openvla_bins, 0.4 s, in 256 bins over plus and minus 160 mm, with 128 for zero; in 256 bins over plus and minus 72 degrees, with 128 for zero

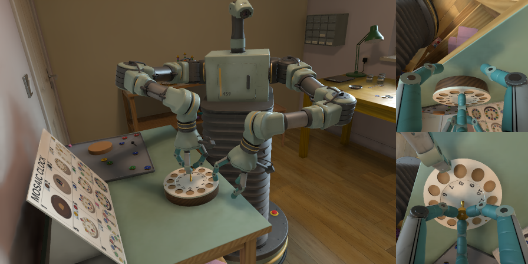R -25 128 955, 6 92 39, -91 21 -36, 18, tips 0 -16 132, 15 8 132, -14 8 132. L 106 173 930, -33 82 47, 21 55 -81, 80, tips 0 48 147, 42 -24 147, -41 -24 147. Base. Camera 1368, -6 -92 -39

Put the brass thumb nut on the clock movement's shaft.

127 129 128 128 128 128 5 128 128 128 128 128 128 128 128 128 128 128 128 128 128 128 144 128 128 128 128 128 128 128 128 128 128 128 128
